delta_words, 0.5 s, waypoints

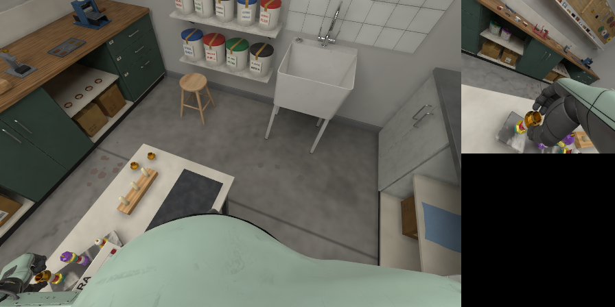R -648 809 44, 1 100 0, -65 0 76, 36, tips 19 29 149, 31 83 150, 8 83 150, -13 48 80. Base. Camera 953, 0 83 56, 100 0 0

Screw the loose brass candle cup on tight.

R up 1 ccw 35 open 1t500500500i500500500m500500500r500500500 B500500500
